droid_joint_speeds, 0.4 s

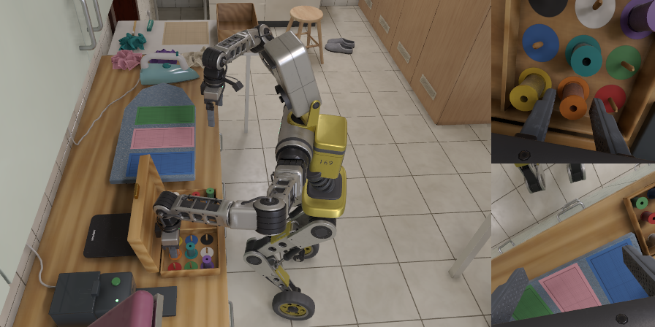R joints 142 1 -100 73 -37 98 -109, 336 59 260, 0 0 -100, 0 100 0, 110. L joints -9 114 2 96 113 -80 22, 374 480 43, 0 0 -100, -26 97 0, 40. Torso joints 307. Base. Camera 51 1153 1128, 11 -70 -70, -98 -18 3

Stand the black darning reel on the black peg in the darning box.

[0.00, 0.00, 0.00, 0.00, 0.00, 0.00, 0.00, 0.00, 0.03, 0.02, 0.02, -0.02, 0.03, -0.05, -0.01, 0.63, 0.000, 0.000, 0.000, 0.000]
